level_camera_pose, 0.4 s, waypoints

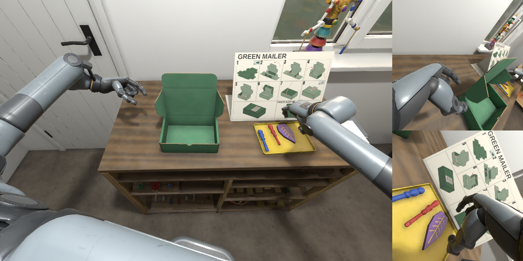R 411 541 472, 29 94 16, -35 -5 93, 39, tips 17 8 116, 27 84 117, 6 44 75, -13 40 67. L -227 449 515, 77 52 -38, -31 -22 -93, 28, tips 17 -15 124, 26 -77 125, 6 -43 75, -13 -41 67. Base. Head 15 52. Camera 1405, 0 79 62, 100 0 0
R603635368529594516465495593039t500500500i500500500m500500500r500500500 L443612379577552462469478407028t500500500i500500500m500500500r500500500 B500500500 E500500

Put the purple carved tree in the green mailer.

R603637368534594501508496600039 Lt499500500
